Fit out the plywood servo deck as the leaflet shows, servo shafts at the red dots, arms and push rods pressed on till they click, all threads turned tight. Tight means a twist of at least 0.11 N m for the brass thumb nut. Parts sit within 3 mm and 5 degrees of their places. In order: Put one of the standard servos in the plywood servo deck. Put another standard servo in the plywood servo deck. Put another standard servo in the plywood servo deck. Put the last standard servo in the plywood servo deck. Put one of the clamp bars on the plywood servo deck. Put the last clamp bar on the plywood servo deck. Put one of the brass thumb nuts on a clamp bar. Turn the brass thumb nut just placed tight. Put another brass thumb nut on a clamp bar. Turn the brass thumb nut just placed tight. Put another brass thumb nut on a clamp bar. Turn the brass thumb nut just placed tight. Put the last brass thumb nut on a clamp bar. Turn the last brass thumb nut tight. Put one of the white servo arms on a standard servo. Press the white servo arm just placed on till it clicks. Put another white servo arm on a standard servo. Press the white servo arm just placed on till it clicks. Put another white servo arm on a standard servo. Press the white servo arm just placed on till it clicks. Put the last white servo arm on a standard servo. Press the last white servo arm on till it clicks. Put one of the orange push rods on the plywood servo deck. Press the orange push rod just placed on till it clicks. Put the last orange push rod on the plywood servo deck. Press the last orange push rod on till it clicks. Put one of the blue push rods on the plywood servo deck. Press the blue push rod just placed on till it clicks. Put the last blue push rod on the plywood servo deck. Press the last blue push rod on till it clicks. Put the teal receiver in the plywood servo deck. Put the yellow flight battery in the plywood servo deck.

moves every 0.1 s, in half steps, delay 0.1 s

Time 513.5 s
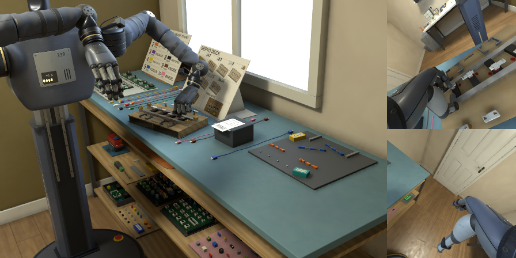C523 R441590550500600500553500415096t515488623i521606624m504606625r487607622l472604602e365542521 L486668687499600500568501574008t518470606i518438608m506457574r490460566l479461559e451572727

L497474498i498492504
L496470495i499495501
L496474495i501504496
L498484496i502506494
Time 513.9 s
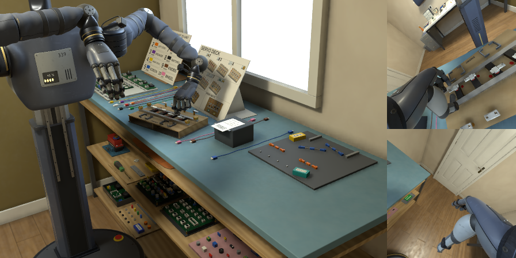C523 R442590550500600499553500415096t515488623i521606624m504606625r487607622l472604602e365542521 L486662687500600500568500574012t518470606i516429614m506457574r490460566l479461559e448569727

hold
Li501503497
hold
hold
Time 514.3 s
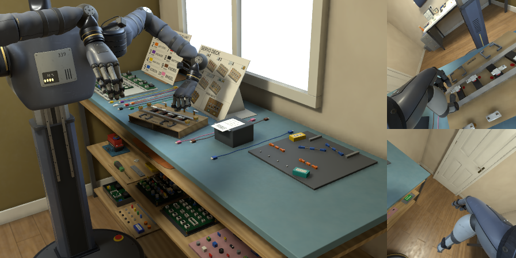C523 R442590550500600499553500415096t515488623i521606624m504606625r487607622l472604602e365542521 L486661687500600500568500574009t518470606i518435608m506457574r490460566l479461559e447568727

hold
hold
hold
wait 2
L512496496500492500500i500501500
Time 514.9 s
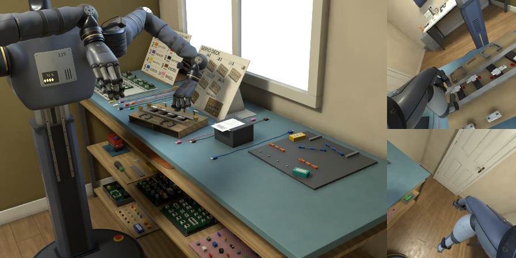C523 R442590550500600499553500415096t515488623i521606624m504606625r487607622l472604602e365542521 L486661687500600500568500574008t518470606i518436608m506457574r490460566l479461559e447568727

L531492491500480500500t500498499i500503499m500500498r500500498l500500499
L556486485500466500500t500500499i500501500m500499500r500499500l500501500
L578480479500452500500t500498499i500503499m500500499r500500499l500500499
L601472472500438500500t500499500i500501500m500500501r500500501l500500501
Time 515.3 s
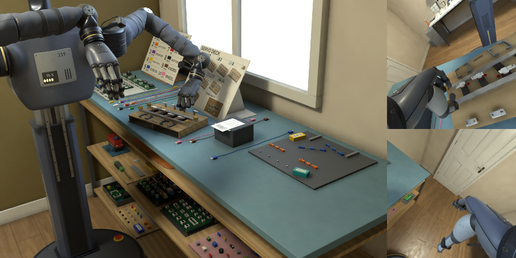C523 R442590550500600499553500415096t515488623i521606624m504606625r487607622l472604602e365542521 L492659685500600500557500582007t518469606i518437607m506457573r490460565l479461559e449569727

L615468469500430500500t500497500i500503499m500500499r500500499l500499499
L620468468498426499500t500500501i500499501m500500501r500500501l500500501
L621468466499426497500
L621470463501426498500
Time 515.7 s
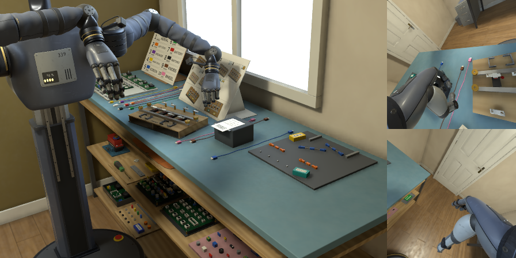C523 R442590550500600499553500415096t515488623i521606624m504606625r487607622l472604602e365542521 L515653679499600500511500599004t518467606i518439607m506456573r490460565l479461559e456570725

L618474459501426498500t500501500
L614482450499426497500e561468465
L611488444502426497500
L595494443501436498500
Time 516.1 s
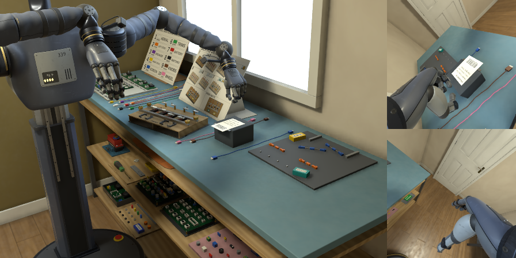C523 R442590550500600499553500415096t515488623i521606624m504606625r487607622l472604602e365542521 L541648670499600500457500590006t517468606i518437608m506457574r490460566l478461560e468566719

L579500447499446497500
L572502450500450496500
L567502452501452498500e559478438
L561502453501456498500e551490442
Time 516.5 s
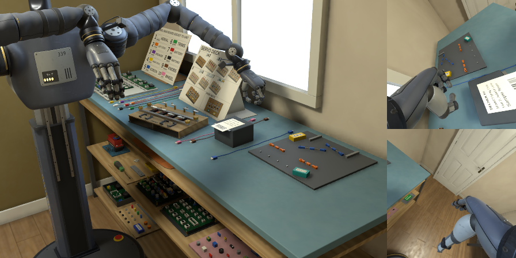C523 R442590550500600499553500415096t515488623i521606624m504606625r487607622l472604602e365542521 L560647659500600500423500564006t517469606i518437608m506457574r490460566l478461560e482558707

L560502455501458498500
L568504450501452498500
L581504444501442498500
L581508439501434498500
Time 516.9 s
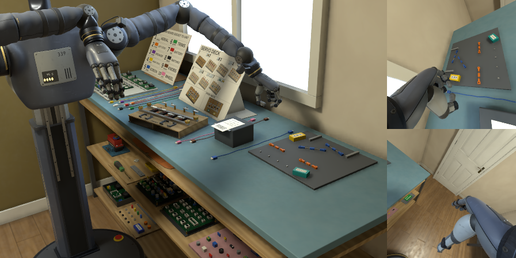C523 R442590550500600499553500415096t515488623i521606624m504606625r487607622l472604602e365542521 L573648648499600500406499535006t517469606i518437608m506457574r490460566l478461560e492560695

L563518438501430498500
L533532438504426498500
L492548439504426498500
L463560445504434498500
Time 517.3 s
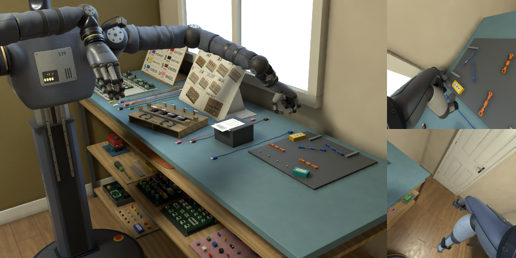C523 R442590550500600499553500415096t515488623i521606624m504606625r487607622l472604602e365542521 L586652635499600499401499485006t517469606i518437608m506457574r490460566l478461560e501584682

L450568458502446497500
L457570471501460498500
L472564485503476499500
L486552492502488501500
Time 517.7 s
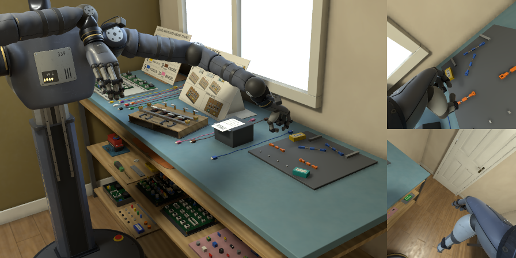C523 R442590550500600499553500415096t515488623i521606624m504606625r487607622l472604602e365542521 L578665626500600499415500447006t517469606i518437608m506457574r490460566l478461560e502597670

L495536497
L498522499500500500500
hold
hold
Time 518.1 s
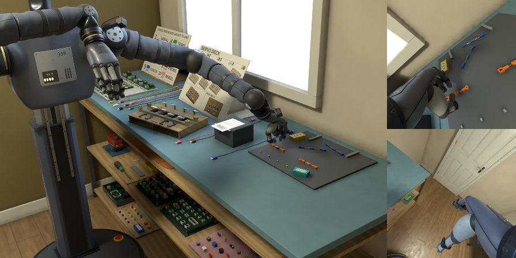C523 R442590550500600499553500415096t515488623i521606624m504606625r487607622l472604602e365542521 L576674624500600500418500443006t517469606i518437608m506457574r490460566l478461560e502602667

hold
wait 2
L500506500500502500500
L500512500500504500500
L500520500500506500500
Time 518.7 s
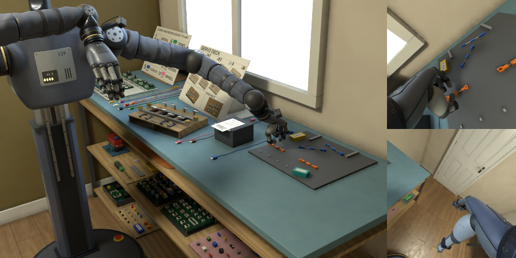C523 R442590550500600499553500415096t515488623i521606624m504606625r487607622l472604602e365542521 L576675624500600500418500443006t517469606i518437608m506457574r490460566l478461560e502603667

L499524502500506500500
L498524499
L498518499
L500510500
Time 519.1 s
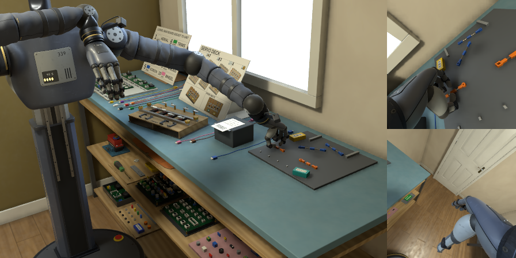C523 R442590550500600499553500415096t515488623i521606624m504606625r487607622l472604602e365542521 L576679625500600500416500446006t517469606i518437608m506457574r490460566l478461560e501604666

L500506500
hold
hold
hold
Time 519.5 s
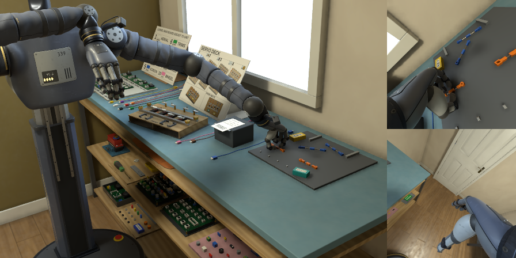C523 R442590550500600499553500415096t515488623i521606624m504606625r487607622l472604602e365542521 L576681625500600500416500446006t517469606i518437608m506457574r490460566l478461560e501605665

Lt500495500i500505500
hold
hold
Li500504500
Lt500499500i500504500
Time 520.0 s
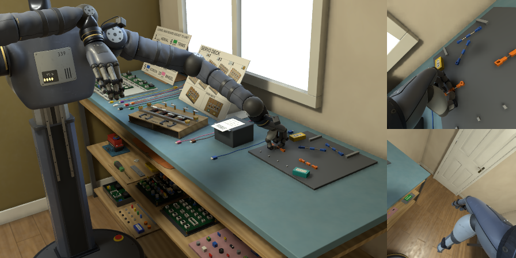C523 R442590550500600499553500415096t515488623i521606624m504606625r487607622l472604602e365542521 L576681625500600500416500446000t517464606i518442607m506457574r490460566l478461560e501605665

Lt500499500i500504501
Lt500501499i500501499l500500499
Lt501499498i501502498m500500497r500500497l501500497
hold
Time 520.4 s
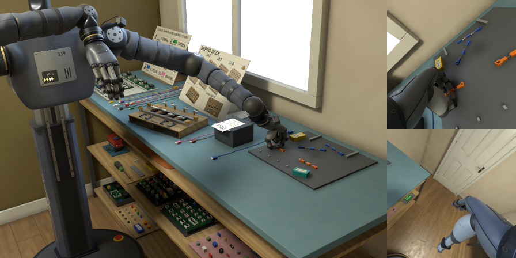C523 R442590550500600499553500415096t515488623i521606624m504606625r487607622l472604602e365542521 L576681625500600500416500446000t517465606i519444608m506457574r490460566l478461559e501605665

Lt500496498i500503499m500500497r500500497
Li500503500m500500497r500500497l501500497
Lt500497499m500500497r500500497
Lm500500497r500500497
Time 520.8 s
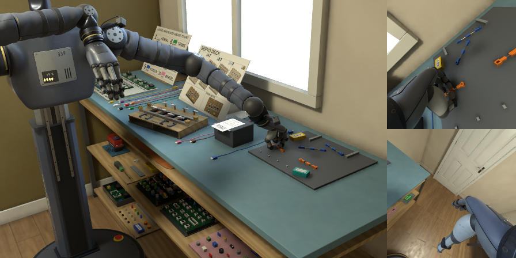C523 R442590550500600499553500415096t515488623i521606624m504606625r487607622l472604602e365542521 L576681624500600500416500446000t517464605i519444607m506456570r490460562l479461556e501605665

L500500500m500500497r500500497l500499498
L500498500m500500497r500499498
L500492500
L500482500
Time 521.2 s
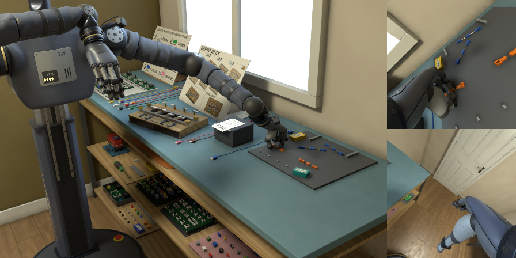C523 R442590550500600499553500415096t515488623i521606624m504606625r487607622l472604602e365542521 L576681624500600500416500446000t518464605i519445607m506456566r491460559l479460553e501605665

L500468500t501496499i501503498m500499499r499499499l500499499
L500454500
L499442502500502500500
L496434502500508500500
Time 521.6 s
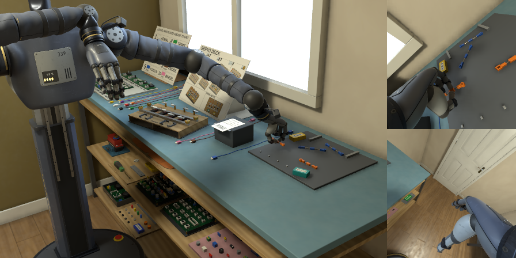C523 R442590550500600499553500415096t515488623i521606624m504606625r487607622l472604602e365542521 L576673624500600500416500446000t518463606i519444607m506456565r490459558l479459552e501602668

L491436504500518500500
L484444504500530500500
L478456505500544500500
L471464508502558501500
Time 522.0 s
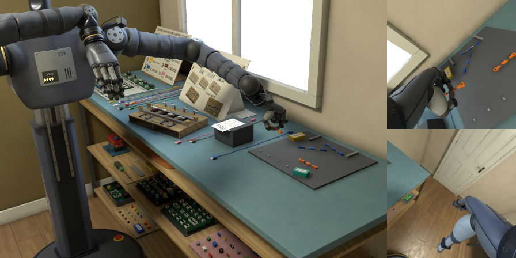C523 R442590550500600499553500415096t515488623i521606624m504606625r487607622l472604602e365542521 L574660625501600500408501461000t518463606i519444607m506455565r490459558l479459552e502593676

L467470508501566503500
L464474509499570502500
L464474509499572502500
L464474509499572502500e476420532
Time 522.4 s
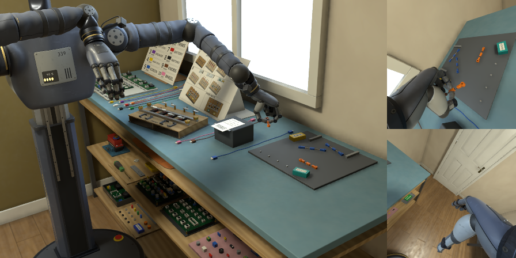C523 R442590550500600499553500415096t515488623i521606624m504606625r487607622l472604602e365542521 L567654627500600501400500510000t518463606i519444607m506455565r490459558l479459552e499576688

L469476509499566502500
L473478509499558502500
L476480509499552502500
L477482507499550502500
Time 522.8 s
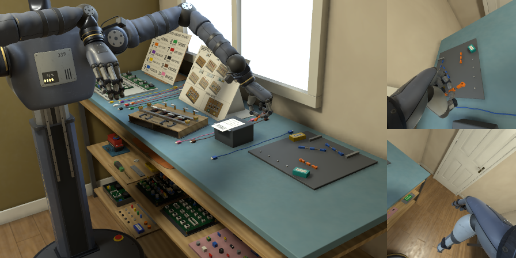C523 R442590550500600499553500415096t515488623i521606624m504606625r487607622l472604602e365542521 L560649629500600501415499553000t518463606i519444607m506455565r490459558l479459552e494561693

L480482506499548502500
L484484504499540502500
L486488503499530502500
L490494501500520500500
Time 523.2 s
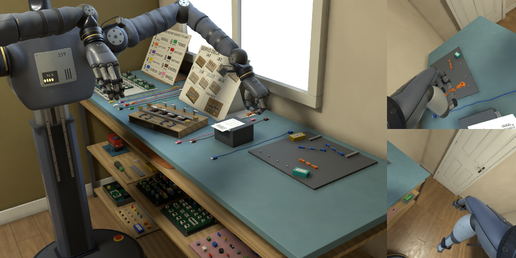C523 R442590550500600499553500415096t515488623i521606624m504606625r487607622l472604602e365542521 L556646630499600501436499577000t518463606i519444607m506455565r490459558l479459552e491558696

L496498500
hold
hold
B498500500
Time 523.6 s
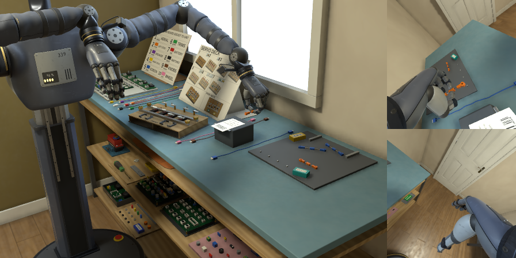C523 R442590550500600499553500415096t515488623i521606624m504606625r487607622l472604602e365542521 L555645630499600501441499581000t518463606i519444607m506455565r490459558l479459552e491559697

B491500500
B481500500
B471500500
B462500500
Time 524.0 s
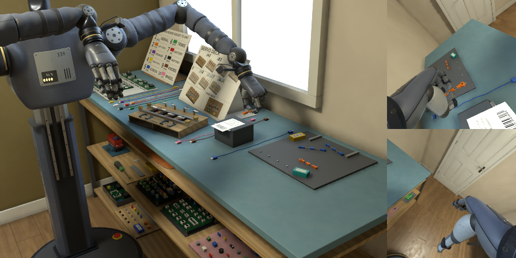C523 R440590554499600500553500415096t515488623i521606624m504606625r487607622l472604602e363542524 L553646634499600501441498581000t518463606i519444607m506455565r490459558l479459552e489559700

B454500500
B446500500
B440500500
B436500500
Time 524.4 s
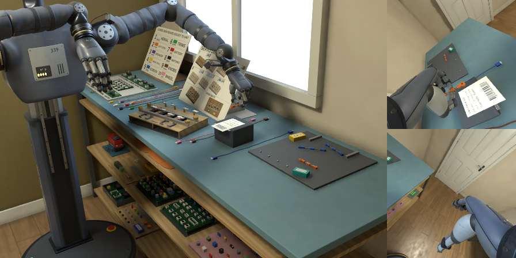C523 R429590572500600500553500415096t515488623i521606624m504606625r487607622l472604602e353542540 L541646652499600501441498581000t518463606i519444607m506455565r490459558l479459552e479559716

B433500500
B430500500
B430500500
B432500500
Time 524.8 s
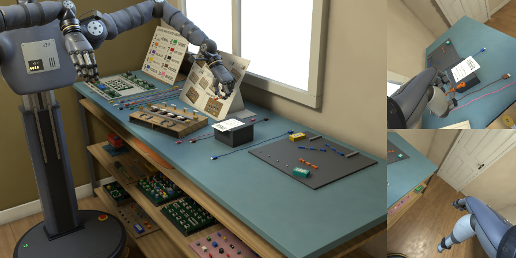C523 R413590597500600499553500415096t515488623i521606624m504606625r487607622l472604602e338542565 L526645677499600501441499581000t518463606i519444607m506455565r490459558l479459552e463559741

B435500501
B439500501
B445500501
Lt501498499i500504498r500499499 B451500500
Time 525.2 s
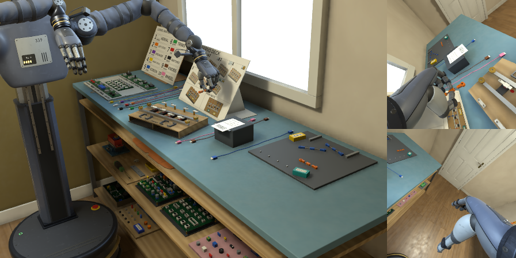C523 R398590621500600499553499415096t515488623i521606624m504606625r487607622l472604602e323542589 L511645701499600501441499581000t518463606i519444607m506455565r490459558l479459552e449559765

B459500500
B469500500
B479500500
B488500500
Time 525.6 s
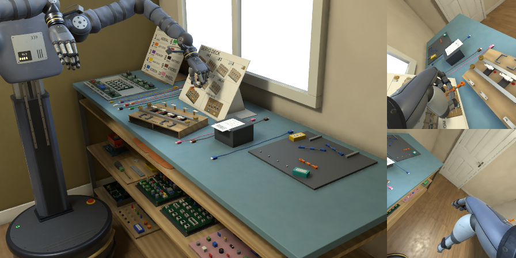C523 R390589635500600499553499415096t515488623i521606624m504606625r487607622l472604602e314542604 L503645715500600501441499580000t519464606i519445607m506455565r490458557l479459552e439559780

hold
hold
hold
hold
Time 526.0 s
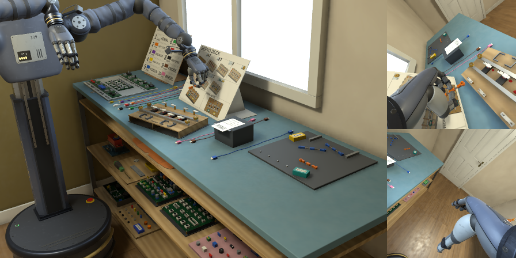C523 R389590636500600499553500415096t515488623i521606624m504606625r487607622l472604602e312542606 L502645716499600501441499581000t519464606i519445607m506455565r490458557l479459552e437559783

hold
L497500501500506500500
L495502501500516500500
L487504502502530501500
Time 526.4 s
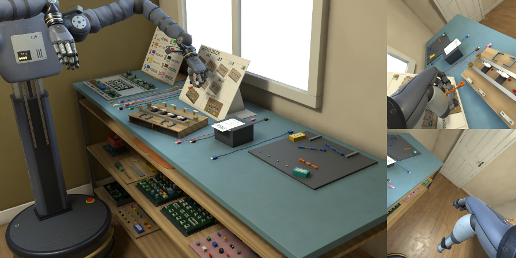C523 R389590636500600499553500415096t515488623i521606624m504606625r487607622l472604602e312542606 L502645716499600501443499582000t519464606i519445607m506455565r490458557l479459552e437559783

L479508504501544503500
L470508507499558502500
L462508509499568502500
L459510510499572502500
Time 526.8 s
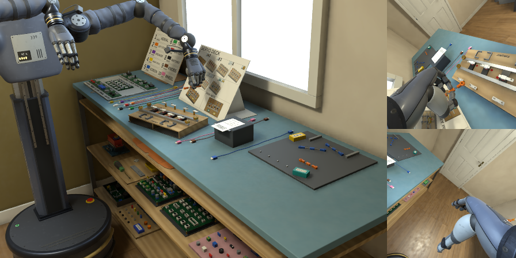C523 R389590636500600499553500415096t515488623i521606624m504606625r487607622l472604602e312542606 L497647718499600502476498597000t519464606i519445607m506455565r490458557l479459552e437564784

L459512510501574503500
L459512510501574503500
L459512510501572503500
L458512512499572502500
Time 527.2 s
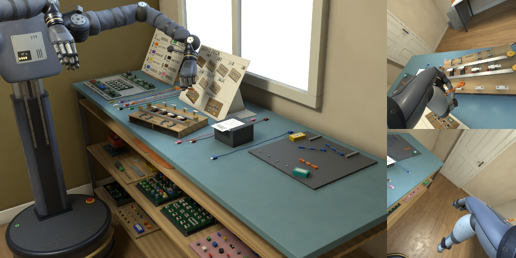C523 R389590636500600499553500415096t515488623i521606624m504606625r487607622l472604602e312542606 L488649720498600502529499596000t519464606i519445607m506455565r490458557l479459552e440569782

L458510512498574503500
L458510512500574504500
L458512512501572503500
L458512512501572503500
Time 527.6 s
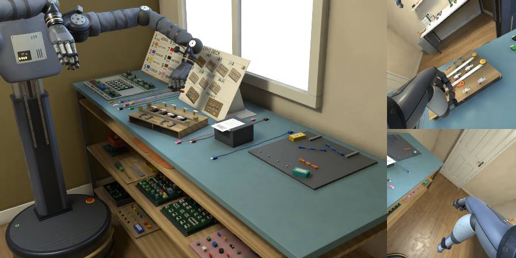C523 R389590636500600499553500415096t515488623i521606624m504606625r487607622l472604602e312542606 L478652722498600502574501567000t519464606i519445607m506455565r490458557l479459552e443573778

L458512512501572503500
L458512512501572503500
L457512509501572503500
L457510509501572503500
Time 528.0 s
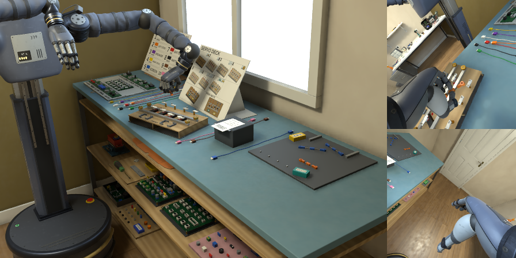C523 R389590636500600499553500415096t515488623i521606624m504606625r487607622l472604602e312542606 L469654725497600503598502519000t519464606i519445607m506455565r490458557l479459552e445576774

L457510509498572503500
L458510512498572503500t499497499
L459512513500570504500
L463516510501562503500
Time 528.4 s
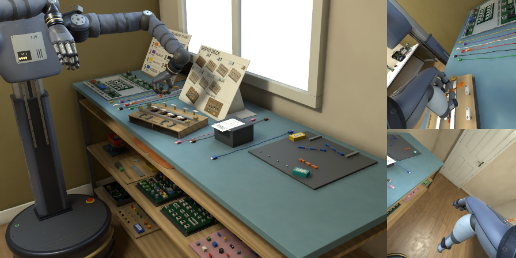C523 R389590636500600499553500415096t515488623i521606624m504606625r487607622l472604602e312542606 L460656727497600503594504466000t518464606i519445607m506455565r490458557l479459552e446578773

L468520506499552502500
L476524504499538502500
L486524503501524503500
L495520501502512501500
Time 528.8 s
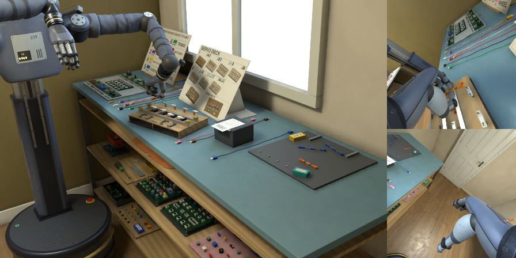C523 R389590636500600499553500415096t515488623i521606624m504606625r487607622l472604602e312542606 L454661729496600504576505436000t518464606i519445607m506455565r490458557l479459552e446579772

L497514501500504500500
L500508500
hold
hold
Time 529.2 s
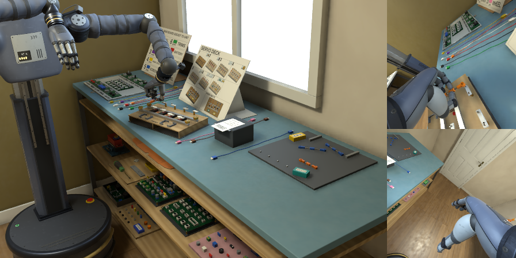C523 R389590636500600499553500415096t515488623i521606624m504606625r487607622l472604602e312542606 L454664729496600504574506433000t518464606i519445607m506455565r490458557l479459552e447581770

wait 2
L498502499500498500500
L498506499500496500500
L498508499502496501500
L498510499501496503500
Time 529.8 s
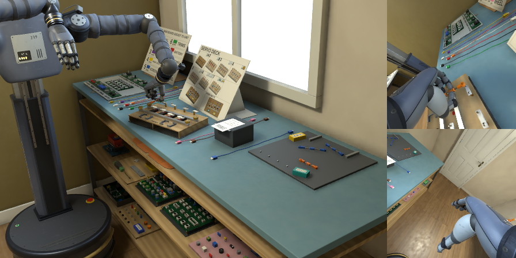C523 R389590636500600499553500415096t515488623i521606624m504606625r487607622l472604602e312542606 L454664728496600504575506434000t518464606i519445607m506455565r490458557l479459552e447581770

L500512500
L500512500500498500500
L500510500
L500506500
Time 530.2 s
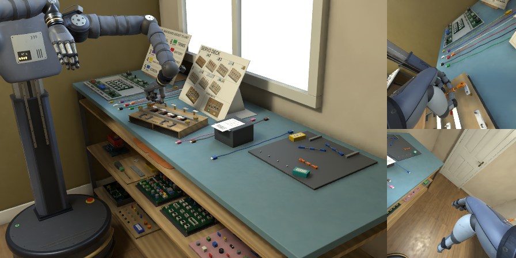C523 R389590636500600499553500415096t515488623i521606624m504606625r487607622l472604602e312542606 L454667728495600504577507436000t517464606i519445607m506455565r490458557l479459552e447582769

hold
hold
L498500499
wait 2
Lt500499500i500502499
Lt500499500i500501500
